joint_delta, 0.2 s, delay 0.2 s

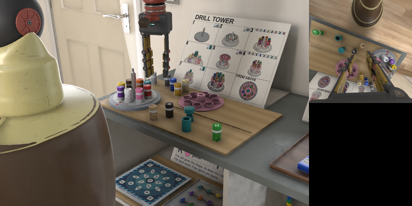R joints -7 5 38 103 1 34 -17, 500 63 172, 0 1 -100, -40 92 1, 40. Torso joints 305. Base. Camera -297 -745 550, 64 66 -40, 71 -71 -5

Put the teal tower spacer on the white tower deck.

R622530534501486438389500 B500500500
